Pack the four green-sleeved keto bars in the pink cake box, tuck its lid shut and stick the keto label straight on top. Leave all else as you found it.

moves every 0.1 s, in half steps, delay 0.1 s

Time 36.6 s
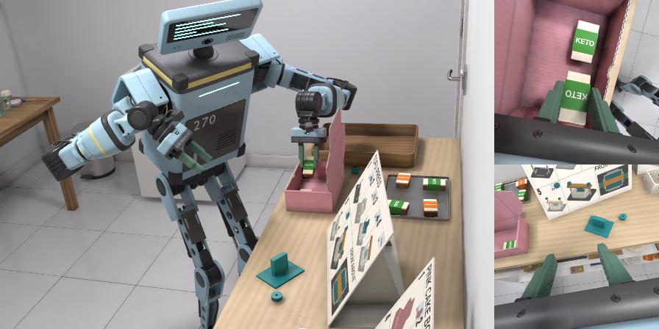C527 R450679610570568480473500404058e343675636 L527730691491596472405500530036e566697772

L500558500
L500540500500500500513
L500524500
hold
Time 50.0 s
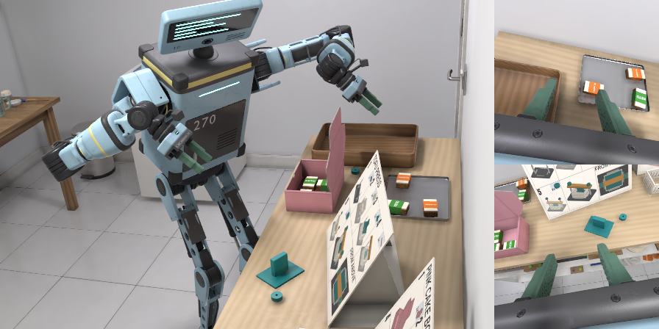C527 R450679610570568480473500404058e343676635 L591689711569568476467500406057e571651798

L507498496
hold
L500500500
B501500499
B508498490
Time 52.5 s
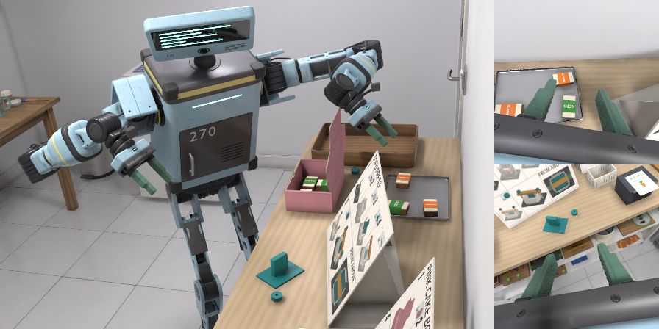C527 R422679585563568463450500413058e325676636 L585693647560569460445500417057e586653738

L496612493521490533500e501520467
L496616493521490536500e498520462
L494606494519490532500e496520460
L496582496515492525500
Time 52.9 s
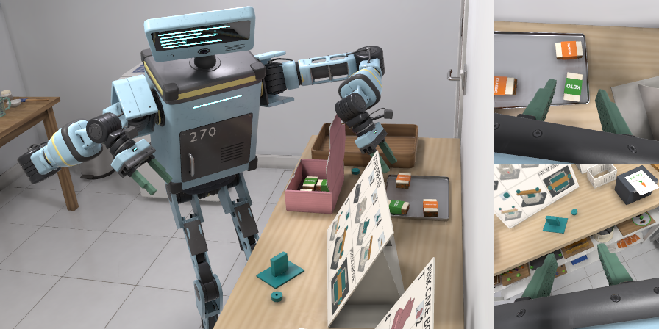C527 R422679585563568463450500413058e325676636 L585714646545585474451500413057e586657732

L496560499510494518500
L499528499504496510500
L499508499
hold
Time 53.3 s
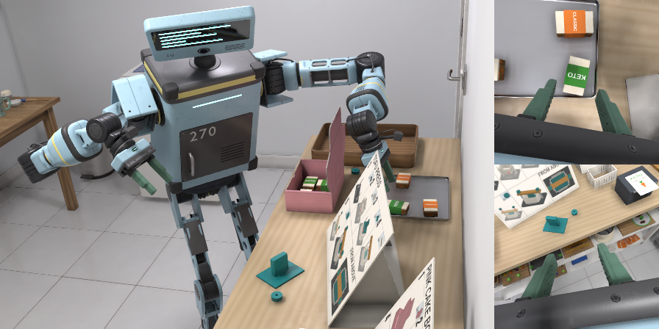C527 R422679585563568463450500413058e325676636 L584727645534593483455500411057e585660726

hold
L507524496
L517550491
L522562488
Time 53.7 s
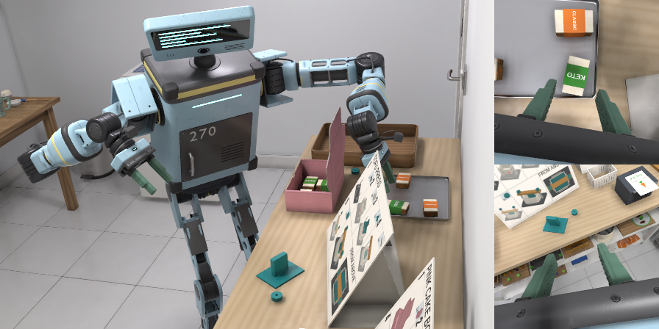C527 R422679585563568463450500413058e325676636 L585731644534593483455500411057e585662725

L522560488
L517552491
L511538494e497510486
L507520498
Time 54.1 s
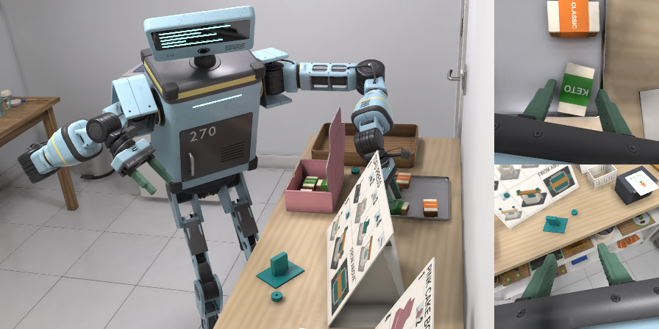C527 R422679585563568463450500413058e325676636 L589743642534593483455500411057e584667722

L501506499
hold
L500500500501502501478
hold
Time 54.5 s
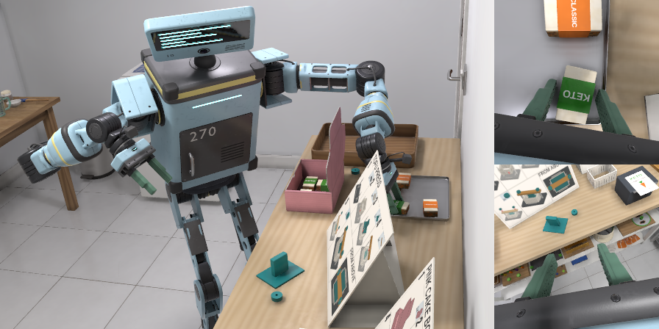C527 R422679585563568463450500413058e325676636 L590745642534593483455500411057e584667721

L500500500500500500500
L500500500
hold
hold
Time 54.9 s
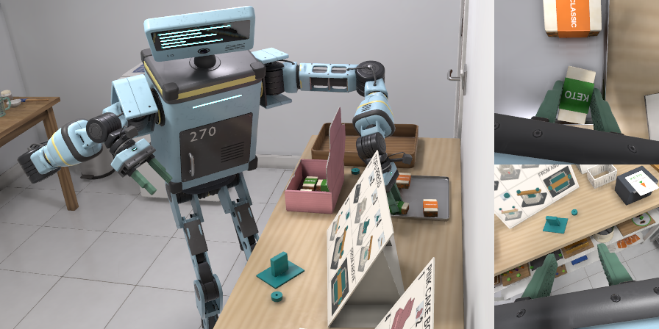C527 R422679585563568463450500413058e325676636 L590745642533593483455500411037e584667721

hold
L500474500
L499444499
L483416492500502500500
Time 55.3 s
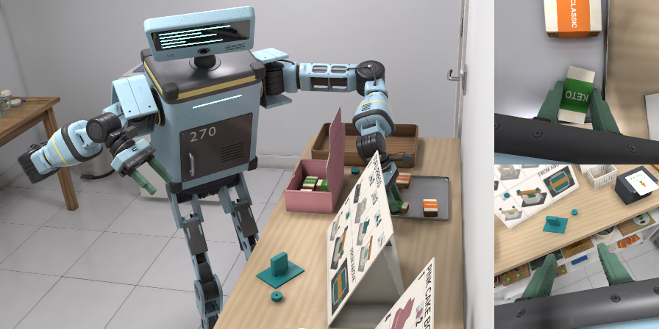C527 R422679585563568463450500413058e325676636 L590741642533593483455500411036e584665723

L466400487500506500500
L446390479499510501500e496454490
L433392475499514501500e491448480
L427390472499516501500
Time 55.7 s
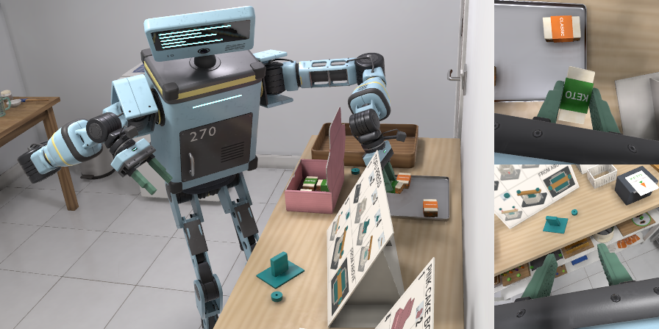C527 R422679585563568463450500413058e325676636 L582722639532593481451499413036e584658722

L424390472499514501500
L426390474500514503500
L423394471499516501500
L411416468490524496500e478458465
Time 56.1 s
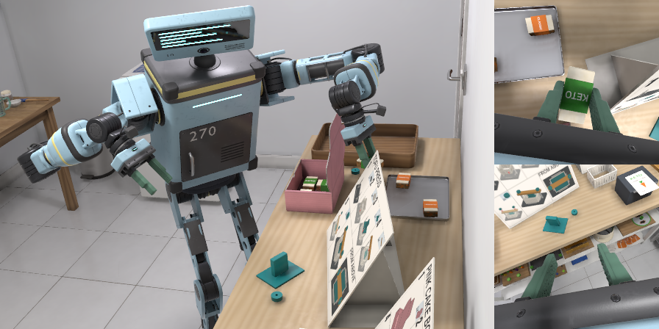C527 R422679585563568463450500413058e325676636 L566698633528593476441498419036e581648716

L396444467481532488500e478464468
L386466466476538482500e479474467
L379474465471542481500e476480458
L377484463471544481500e473486453
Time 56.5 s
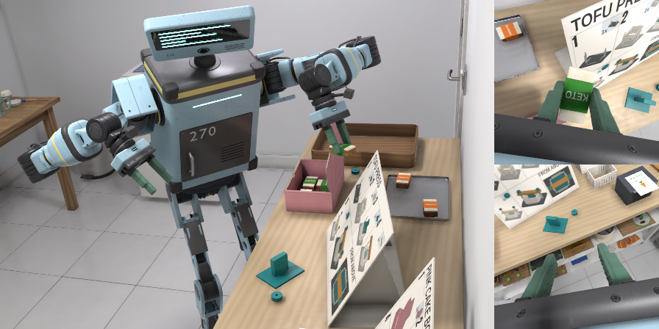C527 R422679585563568463450500413058e325676636 L541683625529585456421495439036e575639706

L379486462470544482500e468488447
L387516459476536485500
L398550456483528489500
L417566454488522492500
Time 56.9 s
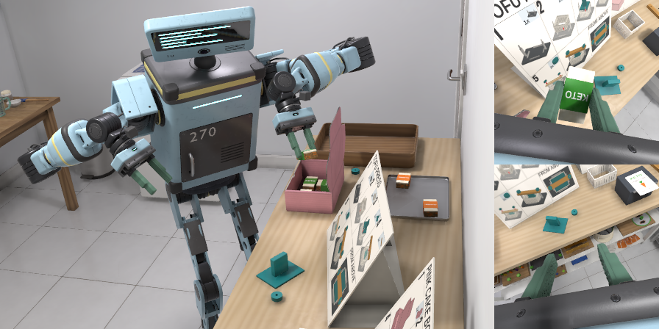C527 R422679585563568463450500413058e325676635 L518683618524572434407496463036e568638696

L434568459490516493500e460536440
L453556469493512496500e465528456
L466540478497508497500
L484522488499504499500
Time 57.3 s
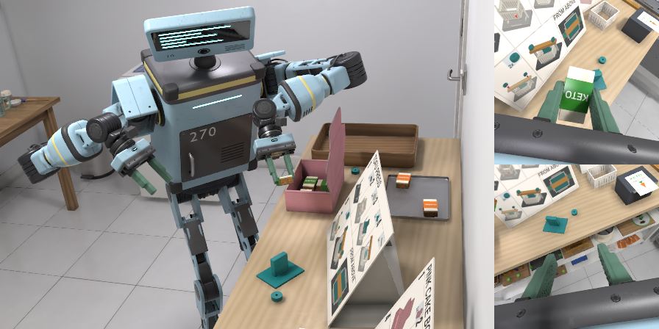C527 R422679585563568463450500413058e325676636 L502697608518565426403500476036e558646682

hold
hold
hold
hold
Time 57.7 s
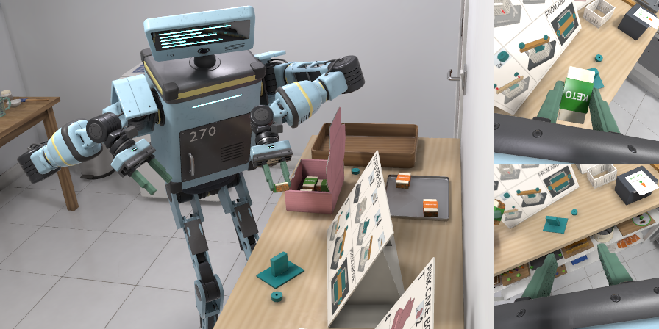C527 R422679585563568463450500413058e325676636 L501699607518565426403500477036e558647681

B499498505
B498493514
B497488525
B496483535
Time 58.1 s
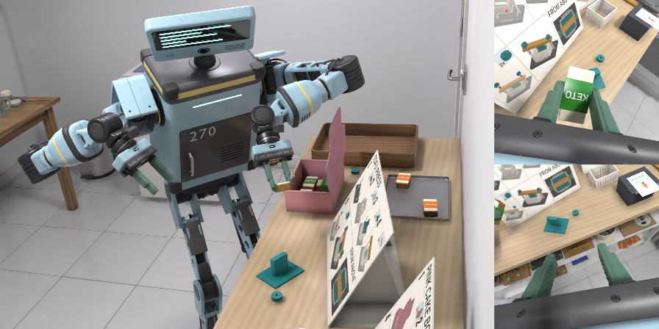C527 R424679585564568465452500412058e326676633 L502699608519565426403500475036e558647683

B495479544
B494475551
B494471558
B493468565
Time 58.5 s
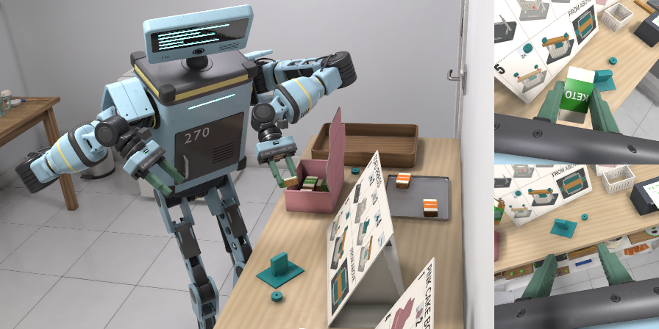C527 R435679581568568475466500406058e332676611 L508699616530565430408500461036e551647701

B493466570
B493464574
B493464575
B493463576
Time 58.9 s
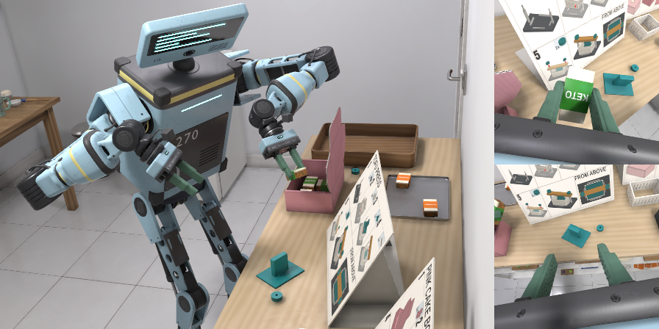C527 R451679579572568490487500401058e344676586 L515699629544565438419500442036e539647722

B492463577
B492464575
B493466571
B494468566
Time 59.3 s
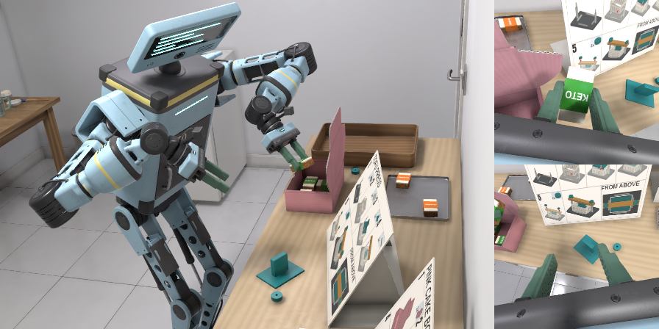C527 R467679580573568505507500400058e358676568 L519699642556565448432500427036e526647736

B494470560
B494474554
B495478547
B496482538
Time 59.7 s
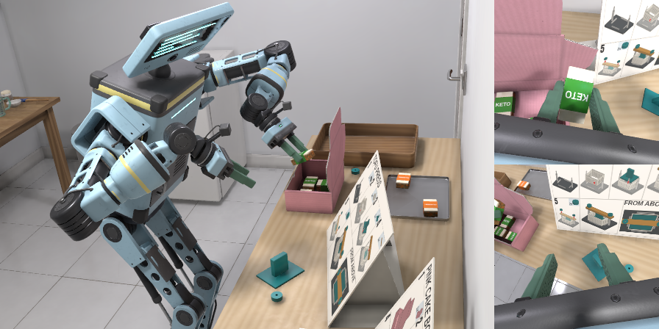C527 R482679585570568520528500404058e380676549 L521699656566565461449500414036e506647750

B497486528
B497491518
B499496508
hold
